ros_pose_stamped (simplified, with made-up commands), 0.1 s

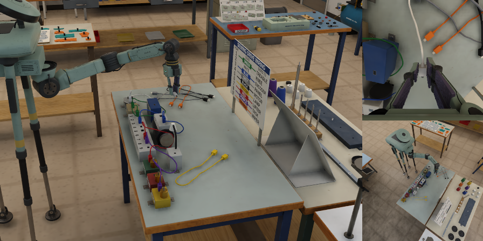R 880 -37 115, 3 -9 -100, 92 39 0, 18. Base. Camera 564 -2034 1060, 15 86 -49, 99 -17 1
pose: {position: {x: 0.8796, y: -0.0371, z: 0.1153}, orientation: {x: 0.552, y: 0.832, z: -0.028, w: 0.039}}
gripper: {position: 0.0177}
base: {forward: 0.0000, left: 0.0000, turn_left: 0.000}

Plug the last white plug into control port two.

pose: {position: {x: 0.8777, y: -0.0373, z: 0.1177}, orientation: {x: 0.552, y: 0.832, z: -0.027, w: 0.041}}
gripper: {position: 0.0083}
base: {forward: -0.0309, left: -0.0058, turn_left: 0.000}
